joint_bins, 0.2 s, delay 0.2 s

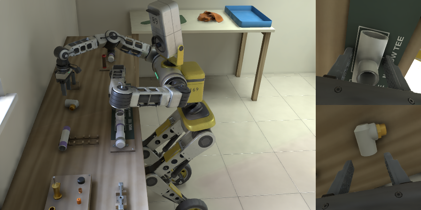R joints 116 4 -126 46 -48 86 50, 576 -84 100, 0 0 -100, 31 95 0, 55. L joints 104 21 -93 120 102 -86 2, 309 24 36, 0 1 -100, -99 10 0, 55. Torso joints 223. Base. Camera 427 1507 953, -18 -83 -52, -98 20 2

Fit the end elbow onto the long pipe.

122 130 126 134 125 118 130 128 143 131 138 117 147 117 118 121 127 128 128 128
